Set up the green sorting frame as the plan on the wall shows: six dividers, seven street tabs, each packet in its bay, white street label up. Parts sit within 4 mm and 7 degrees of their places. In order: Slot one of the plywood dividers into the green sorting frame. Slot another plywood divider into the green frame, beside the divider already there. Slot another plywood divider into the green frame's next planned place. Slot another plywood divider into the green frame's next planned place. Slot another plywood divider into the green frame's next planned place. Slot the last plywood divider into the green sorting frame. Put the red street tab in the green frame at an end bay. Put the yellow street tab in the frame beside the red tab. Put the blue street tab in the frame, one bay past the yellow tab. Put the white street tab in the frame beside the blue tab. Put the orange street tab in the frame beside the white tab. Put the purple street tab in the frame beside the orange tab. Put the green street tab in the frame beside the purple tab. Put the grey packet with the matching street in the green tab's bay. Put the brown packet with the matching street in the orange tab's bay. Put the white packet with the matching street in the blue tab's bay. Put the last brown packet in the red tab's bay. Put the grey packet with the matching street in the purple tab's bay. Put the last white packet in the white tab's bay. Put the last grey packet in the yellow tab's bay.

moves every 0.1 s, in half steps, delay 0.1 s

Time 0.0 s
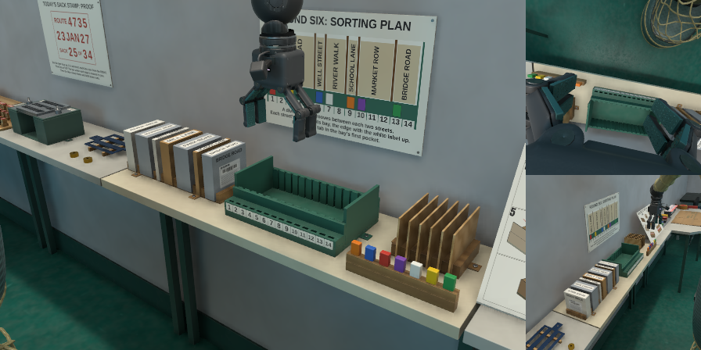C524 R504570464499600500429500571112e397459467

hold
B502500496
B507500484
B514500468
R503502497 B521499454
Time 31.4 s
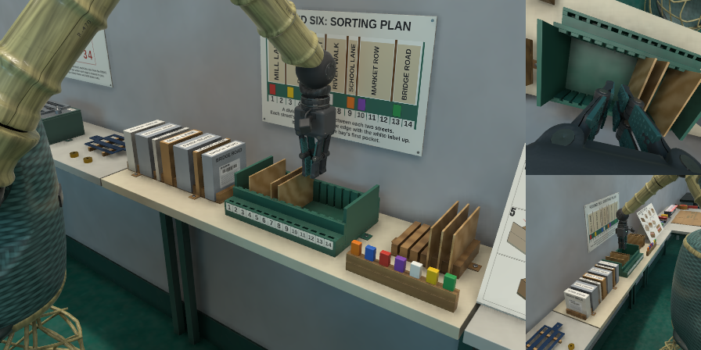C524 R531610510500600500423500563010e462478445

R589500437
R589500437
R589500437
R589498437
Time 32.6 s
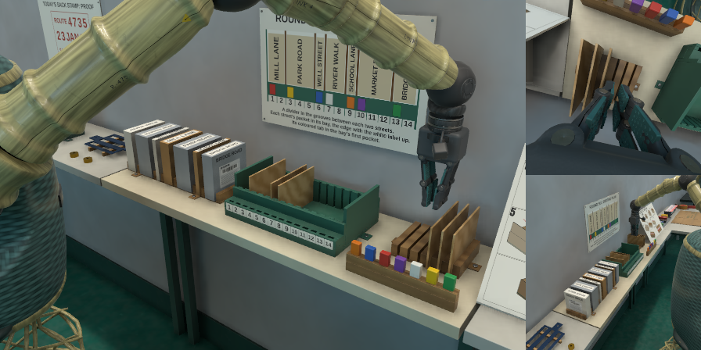C524 R586610470499600500423499563010e489500422

R517504489
R505502496498500501500
hold
hold
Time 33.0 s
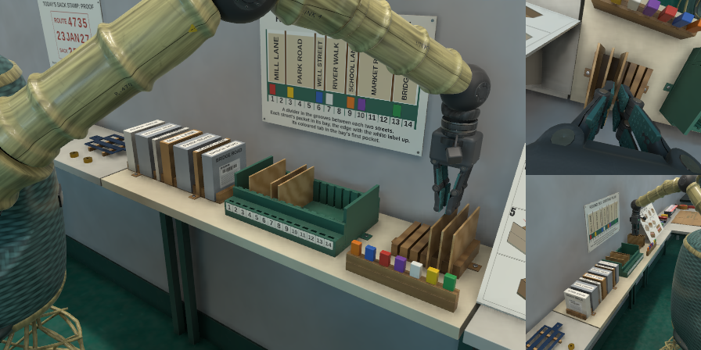C524 R588611469499600500423499563010e491502421

hold
hold
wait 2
R499504503
R499512503
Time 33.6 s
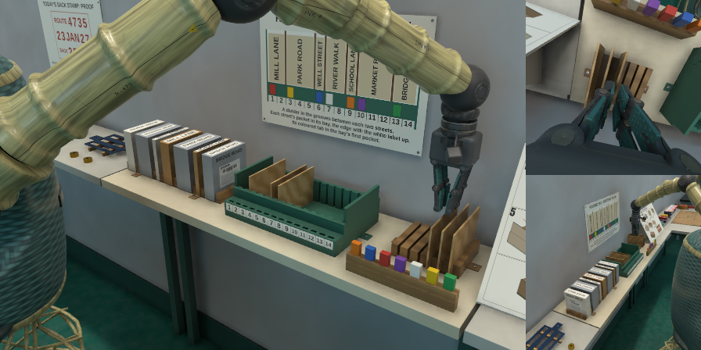C524 R588612469499600500423500563010e491502422

R498522501
R500526500
R500522500
R500516500
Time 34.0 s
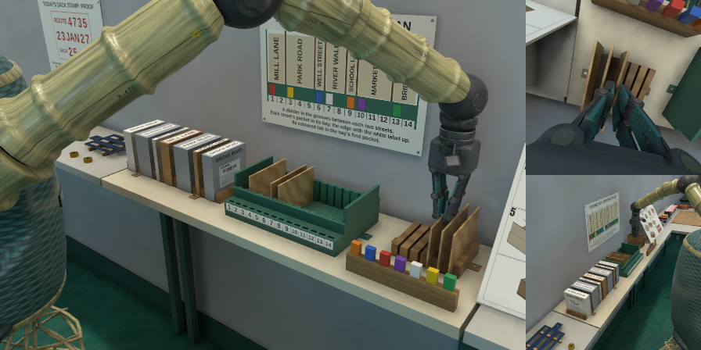C524 R588616469499600500423500563010e492504422

R498508501
hold
hold
R500500500500500500490
hold
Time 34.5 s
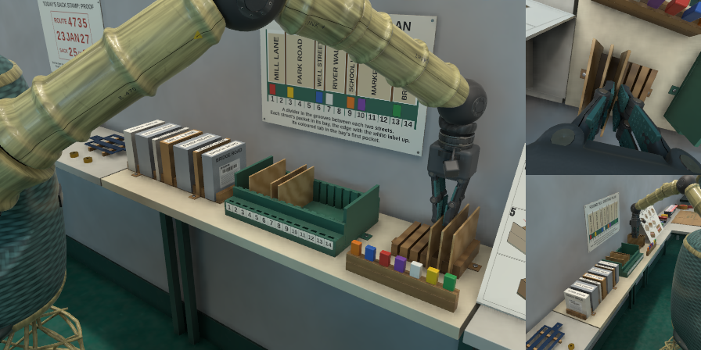C524 R588618469499600500423500563010e492505422

hold
hold
R500496500
R500488500
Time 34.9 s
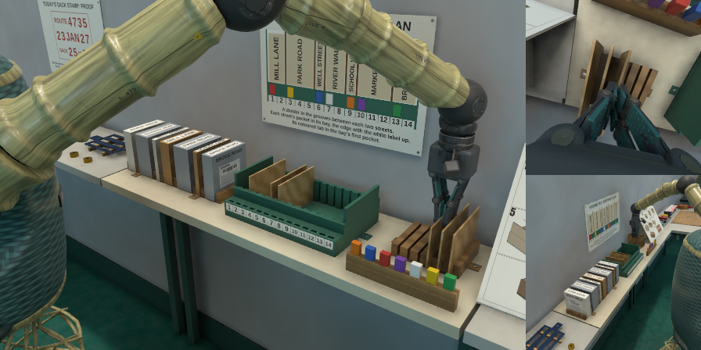C524 R588618469499600500423500563003e492505422

R498476501
R499452503
R497430503
R487416510
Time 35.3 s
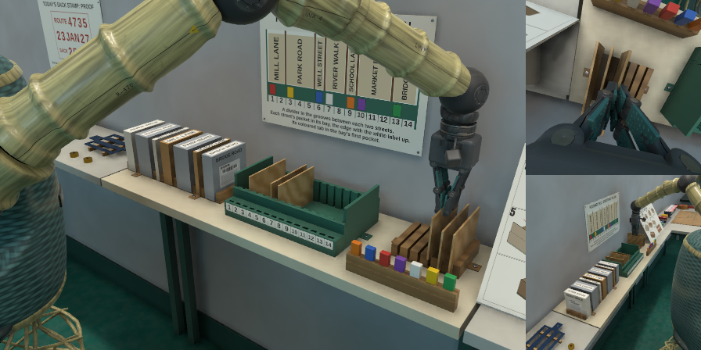C524 R588608469499600500423500563003e490501422

R474418520
R452430535
R433448547498500501500
R420470557496500502500
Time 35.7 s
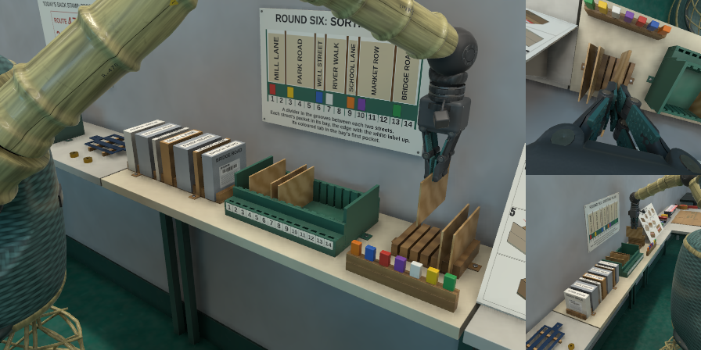C524 R579593476500600499423500563003e481490424

R417486560
R417496560499500503500e462466524
R414498559499500503500
R413498562497500503500
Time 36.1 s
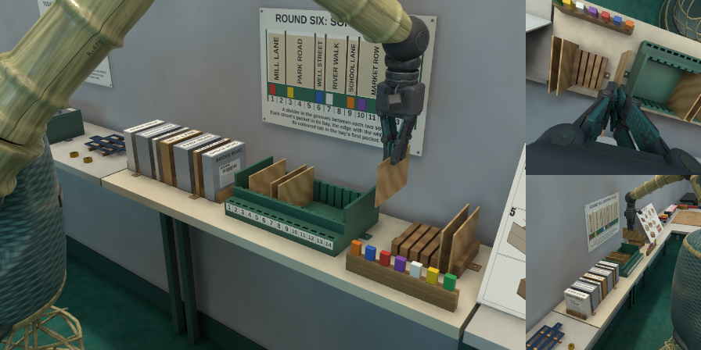C524 R560591489499600498423501563003e471481430

R413500562
R413500562499500503500
R414500559499500503500
R416502559499500503500
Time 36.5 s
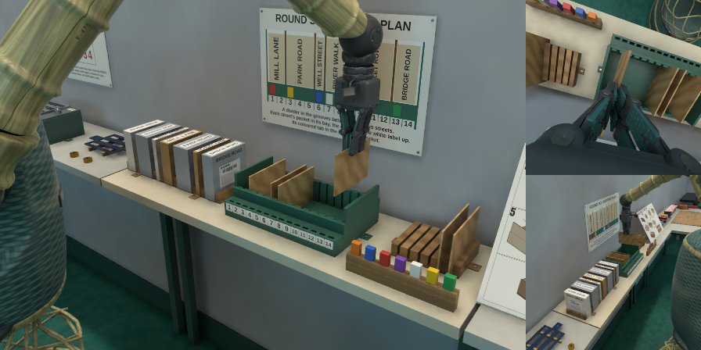C524 R541592502498600496423501563003e461475438

R419510560499500503500
R433524547499500503500
R453536533499500503500
R476536516
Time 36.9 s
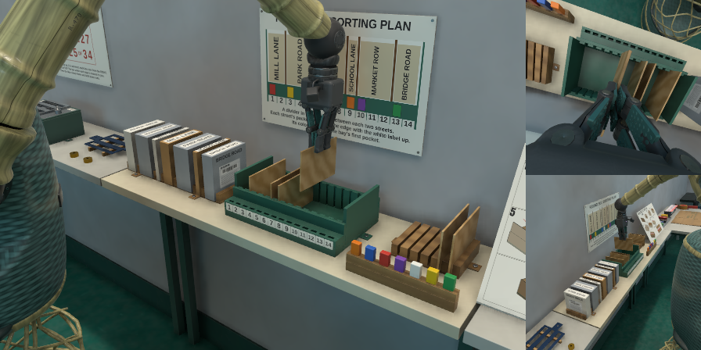C524 R527595512497600495423501563003e456473445

R492526508
R499512503
R498504501
hold
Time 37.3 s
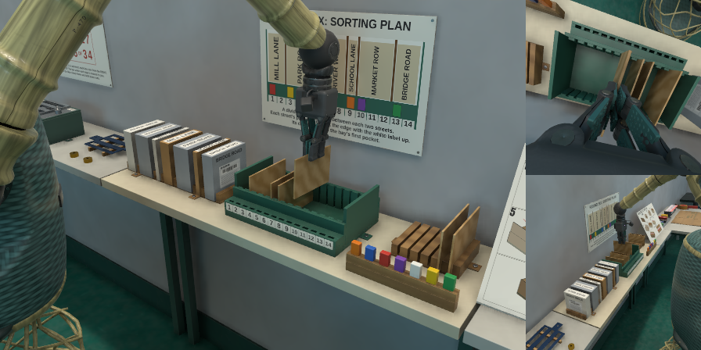C524 R526600514496600495423500563003e456475448

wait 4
R500502500
R499508498
R500514500
R501518502
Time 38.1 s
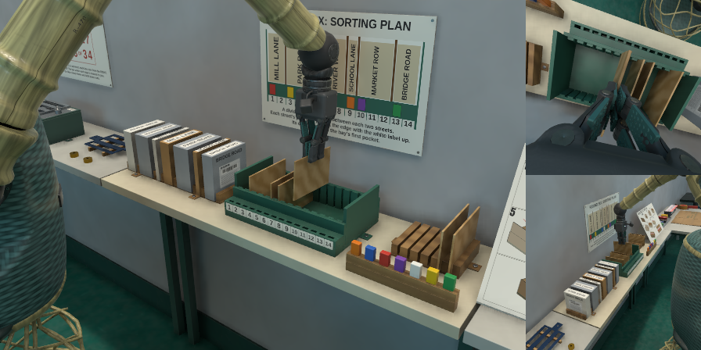C524 R525602514496600495423500563003e457475448

R501514502
R501508502502500499500
R497510499507500495500
R495520493508500492500
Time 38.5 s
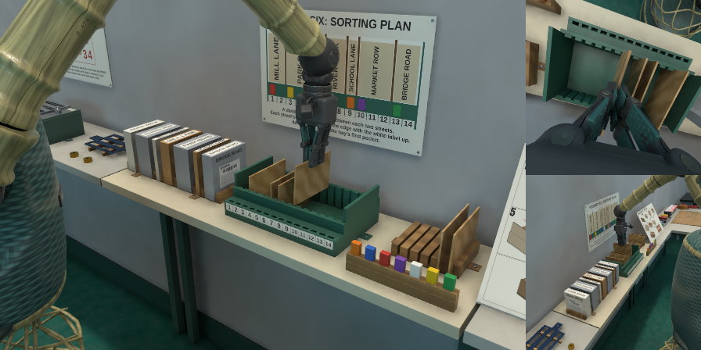C524 R525605514497600497423500563003e458476448

R496532495507500495500
R497542497
R499544498
R499538498
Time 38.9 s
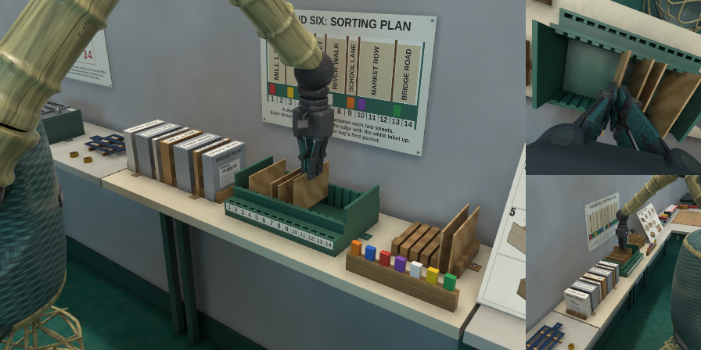C524 R525612513499600500423500563003e459477448

R497526499
R500514500
R500506500
hold
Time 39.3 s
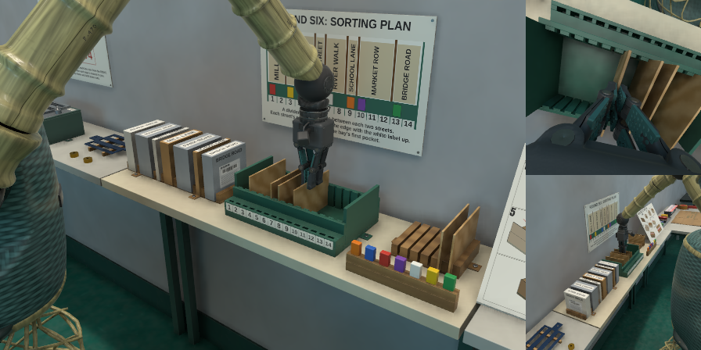C524 R525617513499600500423500563003e461479450

hold
R498500501500500500510
R498500501500500500504
hold
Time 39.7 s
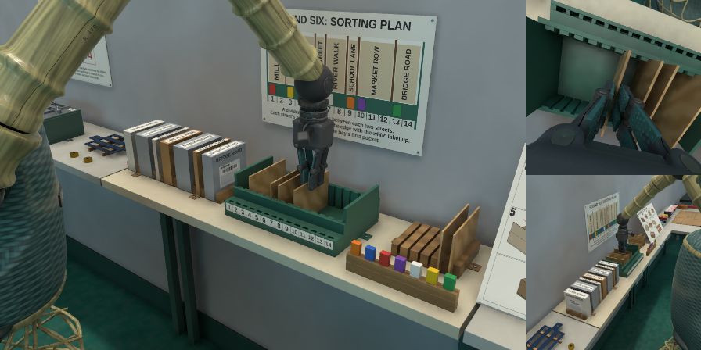C524 R525617513499600500423500563011e461479450

hold
R500498500
R500490500
R500478500
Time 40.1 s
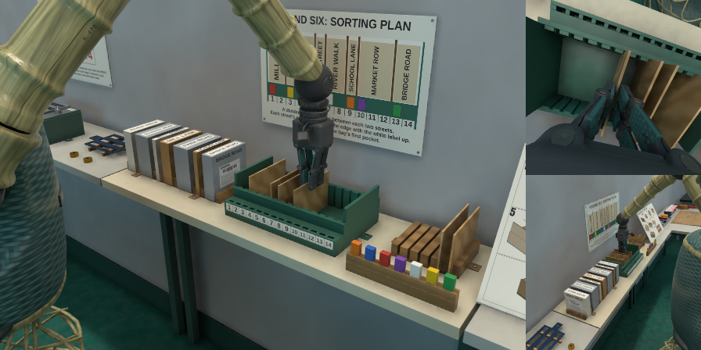C524 R525617513499600500423500563010e461479450

R500470500
R505468496
R518478486
R535488475
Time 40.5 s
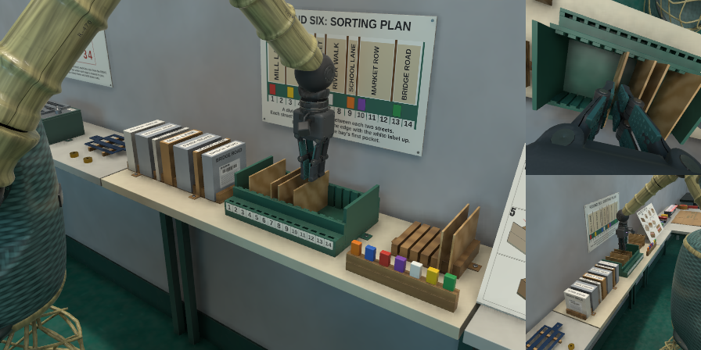C524 R526610511499600500423500563010e460477447

R557496461
R573498450
R580500443
R584500441
